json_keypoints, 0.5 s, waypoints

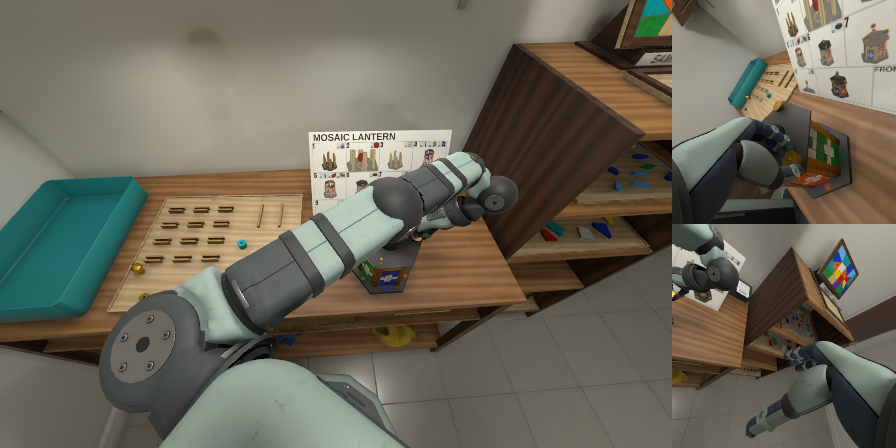R 404 -253 422, 1 0 -100, 100 0 1, 81, tips 13 -10 103, 18 89 104, 3 90 105, -11 90 102. L 526 64 166, -1 0 -100, 38 -92 -1, 18, tips 12 -24 104, 20 -53 105, 5 -56 105, -8 -36 47. Base. Head 33 53. Camera 116 39 684, 51 33 -80, 55 -84 0
{"right": {"points": [403.1, -252.9, 541.8, 353.7, -252.9, 421.4, 454.3, -253.0, 422.1], "thumb": [12.5, -10.3, 103.3], "index": [17.8, 89.0, 104.3], "middle": [3.3, 89.6, 105.3], "ring": [-10.6, 89.9, 102.2]}, "left": {"points": [527.7, 63.2, 286.4, 533.4, 46.4, 166.2, 519.1, 81.2, 166.6], "thumb": [12.0, -24.4, 104.3], "index": [19.9, -53.4, 104.9], "middle": [5.1, -55.8, 105.3], "ring": [-8.2, -35.7, 47.3]}, "base": [0.0, 0.0, 0.000], "head": [0.578, 0.920]}

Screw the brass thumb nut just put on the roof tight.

{"right": {"points": [403.2, -252.9, 541.7, 353.7, -253.1, 421.3, 454.3, -253.2, 422.0]}, "left": {"points": [527.8, 63.4, 288.3, 533.9, 45.7, 168.1, 518.3, 82.6, 168.5], "thumb": [12.1, -23.4, 104.1], "index": [19.7, -54.4, 104.7], "middle": [5.1, -56.9, 105.3], "ring": [-8.2, -35.0, 48.0]}, "base": [0.1, 0.0, 0.000]}
